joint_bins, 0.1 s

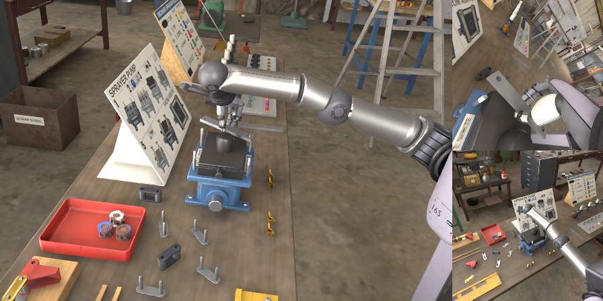R joints 114 13 3 18 -42 -115 116, 550 -363 170, -2 0 -100, -73 -69 1, 19, tips 12 23 104, 19 54 105, 5 54 105, -8 36 46. Torso joints 697. Base. Camera 806 553 677, -23 -82 -52, -97 22 8

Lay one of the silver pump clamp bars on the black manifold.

138 127 125 147 128 142 122 13 128 128 128 128 128 128 128 128 128 128 128 128 128 128 128 128
